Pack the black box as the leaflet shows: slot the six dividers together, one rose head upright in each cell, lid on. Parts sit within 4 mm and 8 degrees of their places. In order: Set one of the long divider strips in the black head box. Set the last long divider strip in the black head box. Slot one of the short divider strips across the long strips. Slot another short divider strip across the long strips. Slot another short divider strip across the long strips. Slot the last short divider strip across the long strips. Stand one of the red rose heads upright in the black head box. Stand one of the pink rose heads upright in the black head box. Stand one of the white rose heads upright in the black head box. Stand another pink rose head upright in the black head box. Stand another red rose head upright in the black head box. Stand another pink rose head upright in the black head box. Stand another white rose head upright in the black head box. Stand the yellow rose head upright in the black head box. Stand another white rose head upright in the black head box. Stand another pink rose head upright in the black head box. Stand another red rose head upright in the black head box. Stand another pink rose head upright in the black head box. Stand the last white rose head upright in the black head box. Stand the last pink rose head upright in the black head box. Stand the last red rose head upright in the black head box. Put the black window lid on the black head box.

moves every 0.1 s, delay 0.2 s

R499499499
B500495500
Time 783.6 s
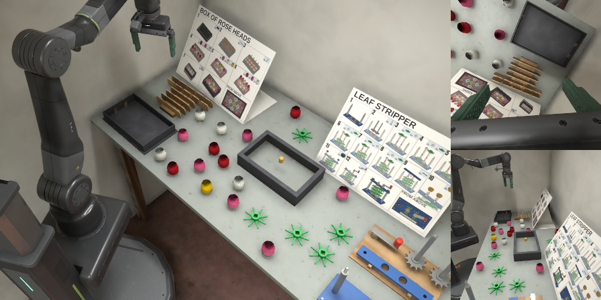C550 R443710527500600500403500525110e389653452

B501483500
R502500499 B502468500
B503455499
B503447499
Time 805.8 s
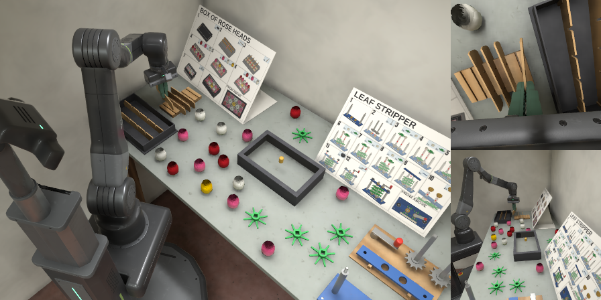C550 R440768539500600500412500453002e418660464

R461499493501535501500
R461500493500535501500
R459501492500535501500
R460502493500534500500
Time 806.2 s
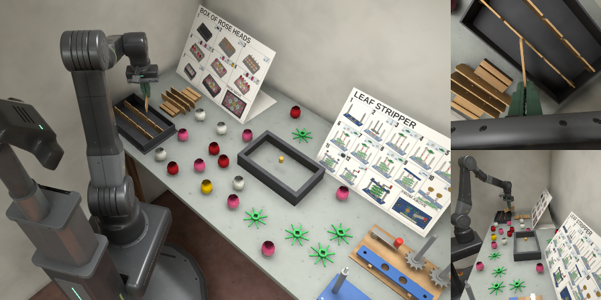C550 R424766536500600500400500503002e412658459

R468505494500532500500
R478509496500530501500
R488510497500523501500
R495507498500515501500
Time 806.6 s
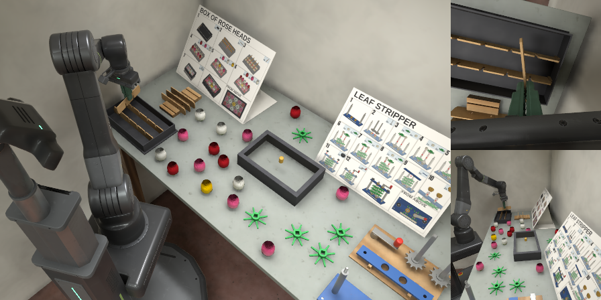C550 R408768534501600500414501551002e406657458

R499503499
R501501499500502500500
hold
hold
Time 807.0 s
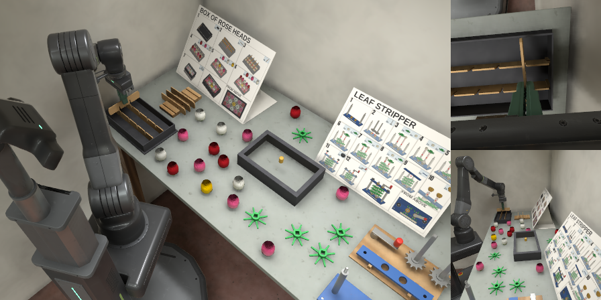C550 R404771533500600500429500571002e405658459

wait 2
R501503500
R501508500
R501512499
R500513499
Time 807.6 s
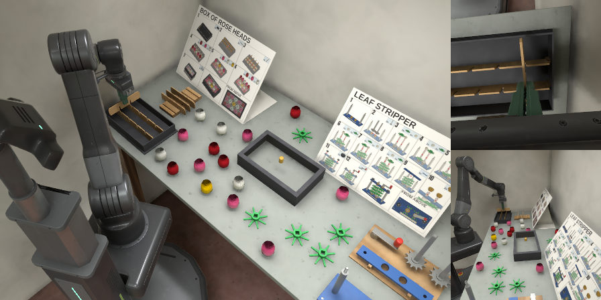C550 R405772534500600500429500571002e405658459

R500514499
R500515500501500500500
R501513499
R500510499
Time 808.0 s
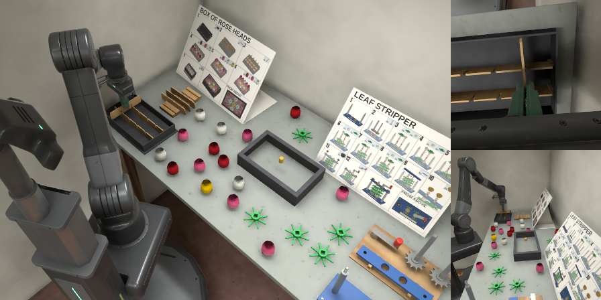C550 R405778534500600500429500571002e404660463

R500506499
R500504500500500500514
hold
R501500499
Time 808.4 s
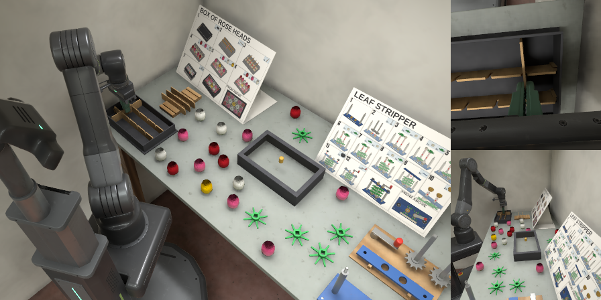C550 R404783534500600500429500571002e403661466

hold
R500499499
R500495499
R500491499
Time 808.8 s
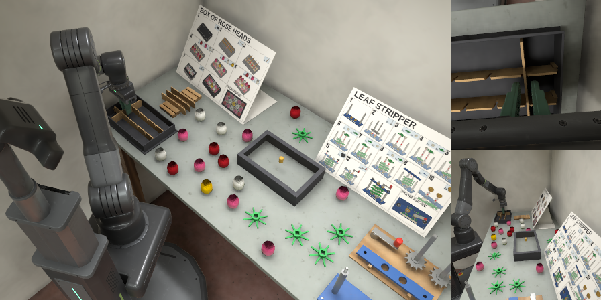C550 R405783534500600500429500571016e403661466

R501487499
R501483499500502500500
R503478500500511500500
R507475501500522500500
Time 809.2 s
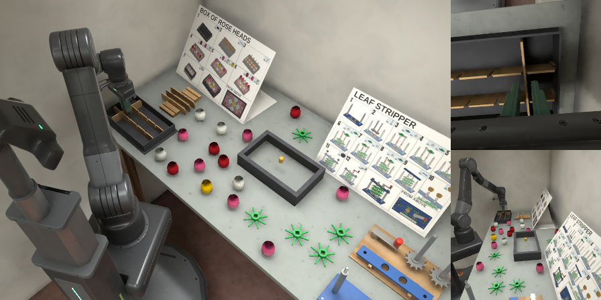C550 R405781534500600500429500571016e404660464

R516477503500530500500
R526482505500533500500
R535490508500534500500
R541496509500534500500
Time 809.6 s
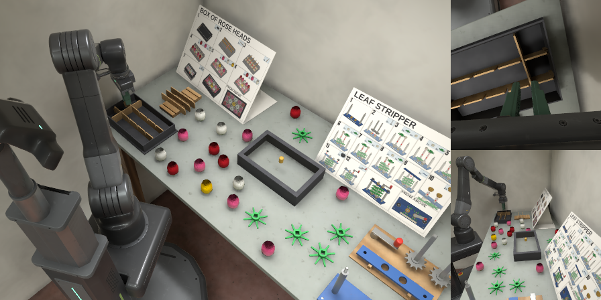C550 R407771534500600500447500585016e406658459

R544499510500534500500
R545499510500534500500
R546500511500534499500
R546501510501534499500
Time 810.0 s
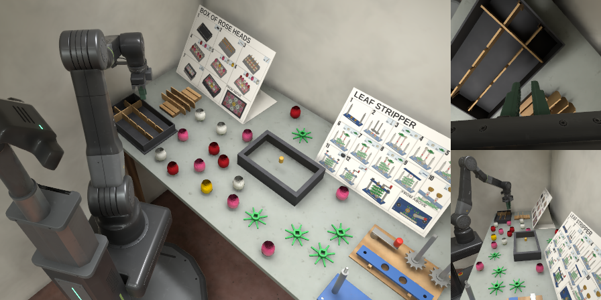C550 R425768538500600500503500600016e412659462

R539504508501532499500
R529507506500529500500
R516508504500522500500
R507507501500514499500
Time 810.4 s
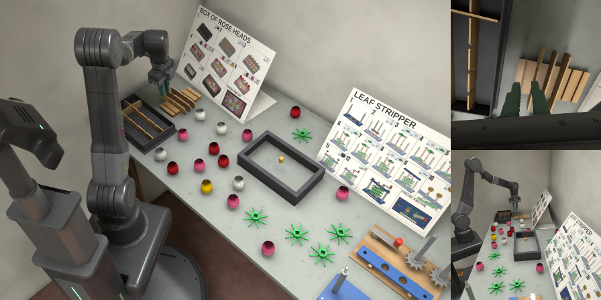C550 R442768542500600500546500589016e420661467

R501503499500507499500
R500501499
hold
hold
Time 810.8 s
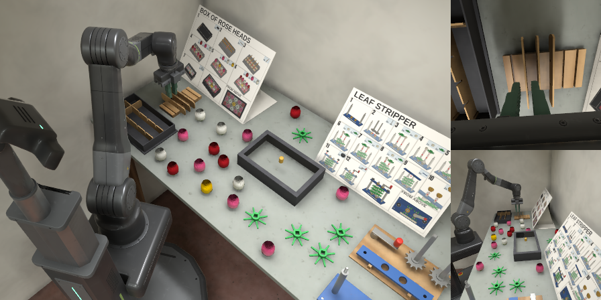C550 R449772544500600500570500571016e422663471

hold
hold
R499499499
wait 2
R500499499
hold
R500500499
R500505499
R500511499
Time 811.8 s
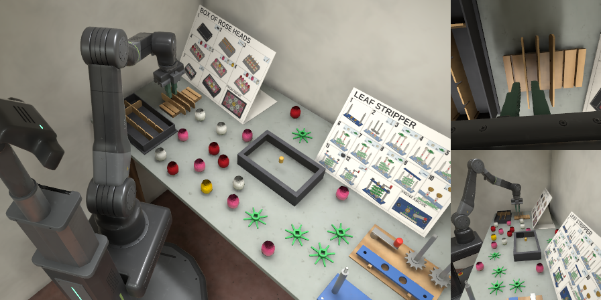C550 R449772544500600500570500571016e422663471

R500515499
R500517499
R499516499
R499513499
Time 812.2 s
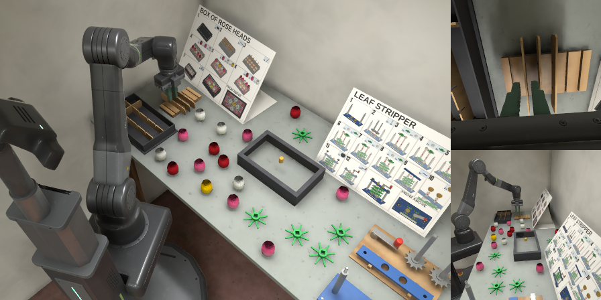C550 R449777544500600500570500571016e422664473

R500508499
R500505499501500500484
R500502499
hold
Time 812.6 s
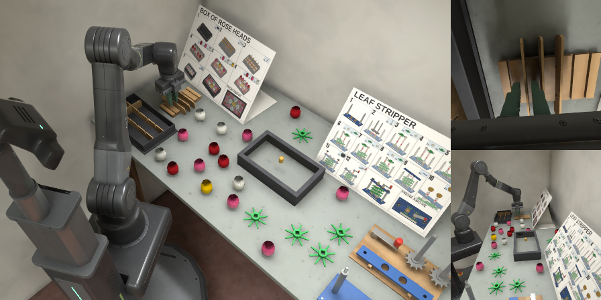C550 R449782544500600500570500571016e422666476

hold
R500498500
R500492499
R500485499
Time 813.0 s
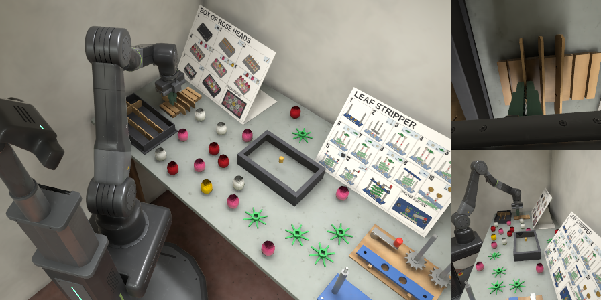C550 R449783544500600500570500571002e422666476

R500478499
R499473499500498500500
R497475497500488500500
R493480496500478500500
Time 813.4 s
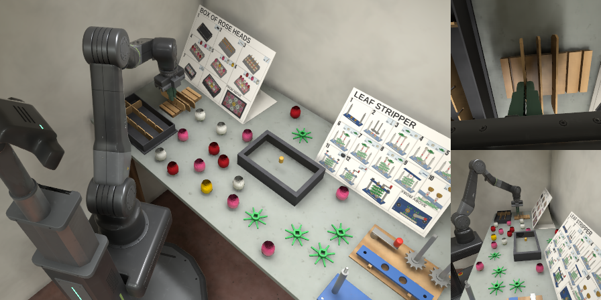C550 R449775544500600500570500571002e422664473

R484485491499471500500
R475488486499467500500
R469493482500466500500
R466497480500466500500
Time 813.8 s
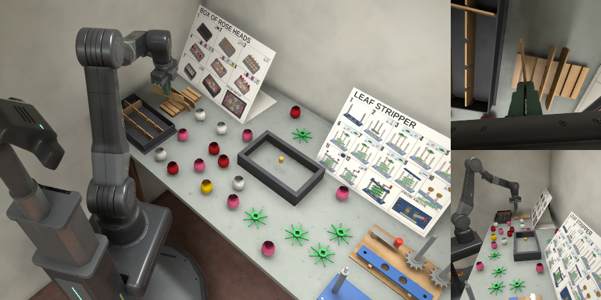C550 R444767541500600500541500591002e420661467

R465499480500466500500
R465500480500466501500
R464501479500466501500
R464502480500466500500
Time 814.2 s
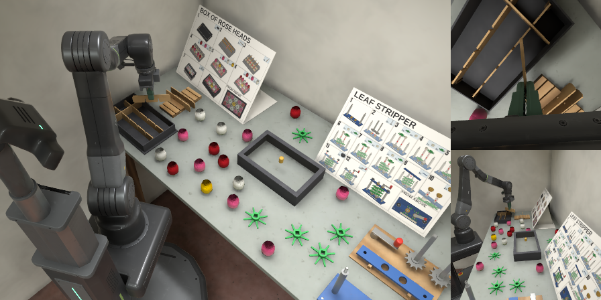C550 R429766533501600500490500600002e414657458

R471506483499468500500
R481509488499471501500
R490509494500478501500
R496507497500486500500
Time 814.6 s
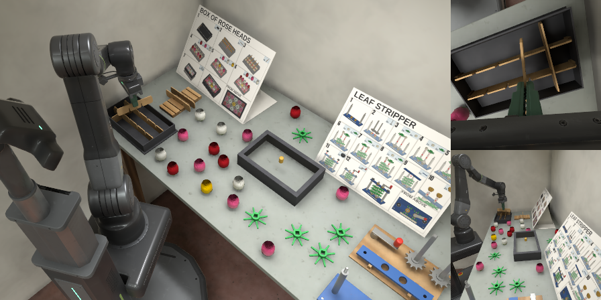C550 R415768526501600500444500583002e410655452

R499504499500493500500
hold
R501499499
hold
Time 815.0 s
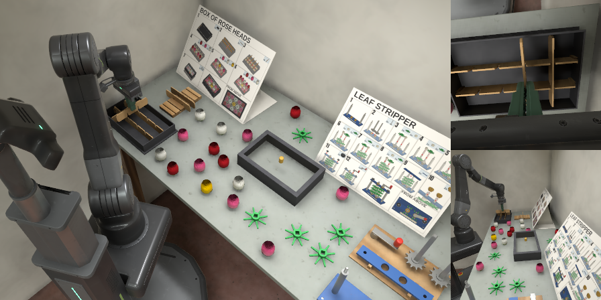C550 R413771525500600500429500571002e408655452

hold
hold
R500504500
R500509500
R500512500
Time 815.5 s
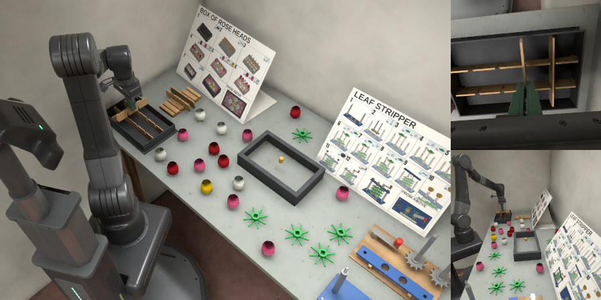C550 R413771525500600500429500571002e409655452

R500514500
R501515499
R501515499
R500513499
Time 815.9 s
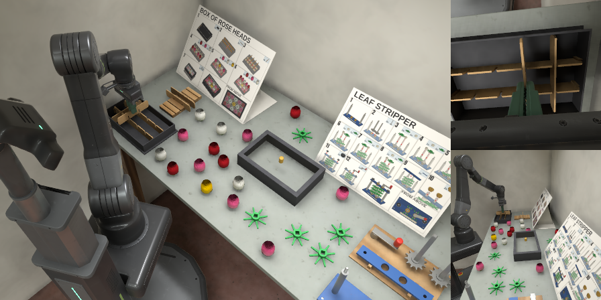C550 R413776525500600500429500571002e408656456

R500510499
R500506499
R500504499500500500514
hold
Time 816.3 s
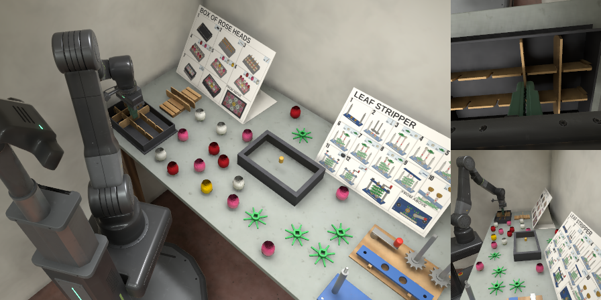C550 R413782525500600500429500571002e407658460

hold
hold
hold
R501495499
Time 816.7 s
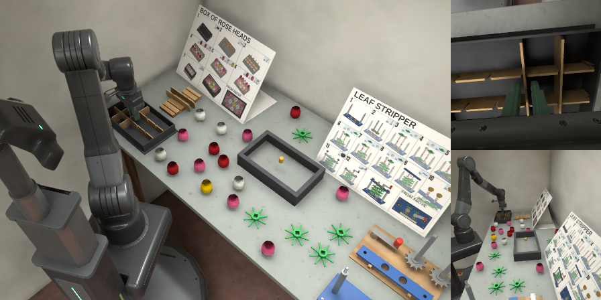C550 R413783525500600500429500571016e407658460

R501491499
R500487500
R500483500500502500500
R503478501500511500500
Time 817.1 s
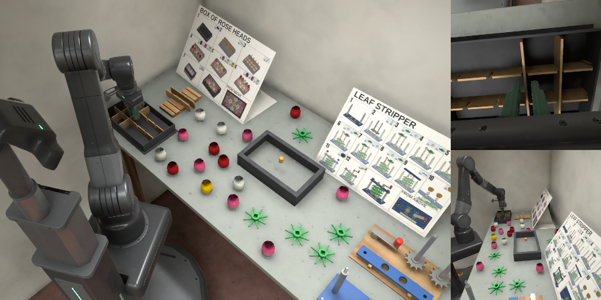C550 R413782525500600500429500571016e407658459

R507475503500522500500
R515477508500530500500
R523482513500533500500
R531490518500534500500
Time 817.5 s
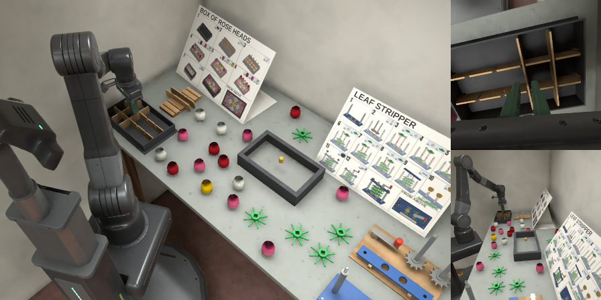C550 R415773526500600500442500582016e409656454

R537496522500534500500
R539500523500534500500
R540500523500534499500
R541500524501534499500
